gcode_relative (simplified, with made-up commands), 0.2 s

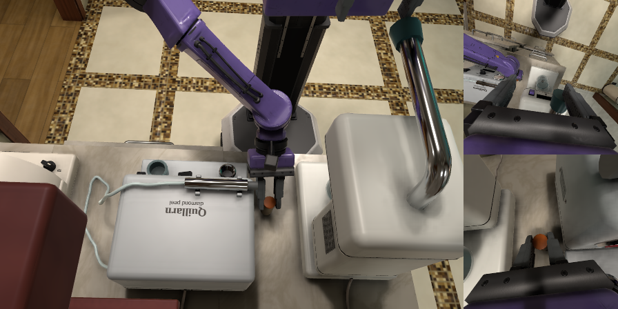R 604 -194 51, 67 1 -74, 1 -100 0, 28. L 420 -60 420, 0 0 -100, 0 100 0, 94. Camera 856 -333 784, -46 8 -89, 6 100 5

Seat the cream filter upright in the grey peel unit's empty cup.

T1 G91 G1 X0.0 Y0.0 Z0.0 A0.0 B0.0 C0.0 S23.6
